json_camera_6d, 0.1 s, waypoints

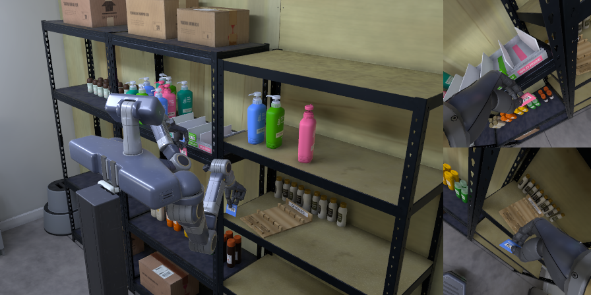R 45 251 1955, -6 95 30, 63 -20 75, 0, tips 15 40 123, 23 53 125, 6 52 125, -10 42 56, -22 42 51. L -191 -2 2195, 14 93 35, -76 33 -57, 0, tips 15 -40 124, 23 -54 125, 6 -53 124, -10 -43 56, -22 -42 51. Base. Camera 1139, 0 -93 -37
{"right": {"position": [0.045, 0.251, 1.955], "rotation": [-0.773, -0.238, 0.588, 0.631, -0.195, 0.751], "gripper": 0.000, "thumb": [0.015, 0.040, 0.123], "index": [0.023, 0.053, 0.125], "middle": [0.006, 0.052, 0.125], "ring": [-0.010, 0.042, 0.056], "little": [-0.022, 0.042, 0.051]}, "left": {"position": [-0.191, -0.002, 2.195], "rotation": [0.640, 0.182, -0.746, -0.755, 0.327, -0.568], "gripper": 0.000, "thumb": [0.015, -0.040, 0.124], "index": [0.023, -0.054, 0.125], "middle": [0.006, -0.053, 0.124], "ring": [-0.010, -0.043, 0.056], "little": [-0.022, -0.042, 0.051]}, "base": [0.000, 0.000, 0.000]}

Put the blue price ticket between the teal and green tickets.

{"right": {"position": [0.040, 0.249, 1.951], "rotation": [-0.782, -0.233, 0.578, 0.619, -0.193, 0.761], "gripper": 0.000, "thumb": [0.016, 0.052, 0.118], "index": [0.021, 0.046, 0.122], "middle": [0.005, 0.046, 0.122], "ring": [-0.009, 0.041, 0.057], "little": [-0.021, 0.042, 0.051]}, "left": {"position": [-0.172, -0.024, 2.188], "rotation": [0.676, 0.150, -0.722, -0.718, 0.353, -0.600], "gripper": 0.000, "thumb": [0.016, -0.054, 0.118], "index": [0.022, -0.047, 0.123], "middle": [0.006, -0.048, 0.121], "ring": [-0.010, -0.043, 0.056], "little": [-0.021, -0.041, 0.051]}, "base": [0.000, 0.000, 0.000]}
